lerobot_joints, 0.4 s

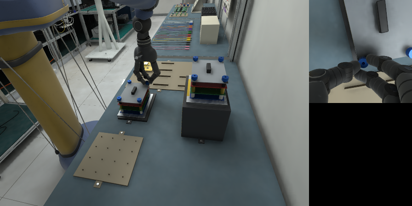R joints 75 54 -102 118 -72 -20 5, 581 -295 104, 1 0 -100, -84 54 -1, 0, tips 0 -11 175, 15 19 178, -15 -1 173. Torso joints 894. Base. Camera 570 -1029 538, 3 78 -62, 99 -10 -7
{"j1.pos": 75.1, "j2.pos": 53.9, "j3.pos": -101.8, "j4.pos": 118.1, "j5.pos": -72.5, "j6.pos": -19.5, "j7.pos": 5.0, "grip.pos": 0, "thumb_x.pos": 0.0, "thumb_y.pos": -11.3, "thumb_z.pos": 174.7, "index_x.pos": 15.2, "index_y.pos": 19.3, "index_z.pos": 177.6, "middle_x.pos": -15.2, "middle_y.pos": -1.4, "middle_z.pos": 173.1, "t1.pos": 893.7, "forward.pos": 0.0, "left.pos": 0.0, "turn_left.pos": 0.0}

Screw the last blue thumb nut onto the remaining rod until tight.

{"j1.pos": 74.2, "j2.pos": 54.3, "j3.pos": -100.4, "j4.pos": 118.1, "j5.pos": -73.2, "j6.pos": -19.5, "j7.pos": 29.4, "grip.pos": 0, "thumb_x.pos": 0.0, "thumb_y.pos": 11.3, "thumb_z.pos": 162.5, "index_x.pos": 15.2, "index_y.pos": -4.4, "index_z.pos": 167.6, "middle_x.pos": -15.2, "middle_y.pos": -10.9, "middle_z.pos": 168.1, "t1.pos": 893.0, "forward.pos": 0.0, "left.pos": 0.0, "turn_left.pos": 0.0}
